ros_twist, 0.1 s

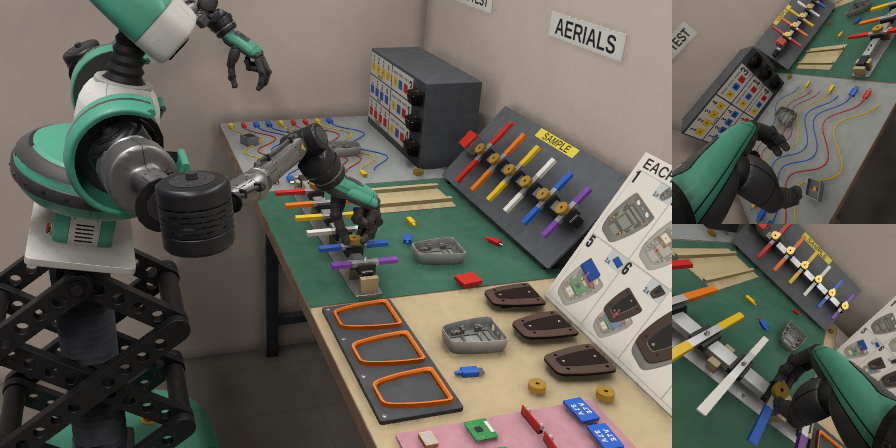R 461 -221 73, 0 0 -100, 99 11 0, 15, tips 13 33 123, 25 63 125, 6 64 125, -10 42 56, -22 42 51. L 399 500 174, 0 1 -100, -90 43 0, 50, tips 15 -14 125, 24 -79 125, 7 -80 125, -10 -40 66, -21 -39 59. Base. Camera 64 -1384 670, 27 86 -42, 96 -28 4

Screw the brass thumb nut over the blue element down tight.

right_twist: {linear: {x: 0.002, y: 0.002, z: 0.004}, angular: {x: 0.02, y: -0.01, z: -2.05}}
right_gripper: {position: 0.000}
right_thumb: {thumb_x: 0.015, thumb_y: 0.006, thumb_z: 0.000}
right_index: {index_x: 0.000, index_y: 0.000, index_z: 0.000}
right_middle: {middle_x: 0.000, middle_y: 0.000, middle_z: 0.000}
right_ring: {ring_x: -0.009, ring_y: 0.012, ring_z: -0.005}
right_little: {little_x: 0.000, little_y: 0.000, little_z: 0.000}
left_twist: {linear: {x: 0.000, y: 0.000, z: 0.000}, angular: {x: 0.00, y: 0.00, z: 0.00}}
left_gripper: {position: 0.050}
left_thumb: {thumb_x: 0.000, thumb_y: 0.000, thumb_z: 0.000}
left_index: {index_x: 0.000, index_y: 0.000, index_z: 0.000}
left_middle: {middle_x: 0.000, middle_y: 0.000, middle_z: 0.000}
left_ring: {ring_x: 0.000, ring_y: 0.000, ring_z: 0.000}
left_little: {little_x: 0.000, little_y: 0.000, little_z: 0.000}
cmd_vel: {linear: {x: 0.000, y: 0.000}, angular: {z: 0.00}}
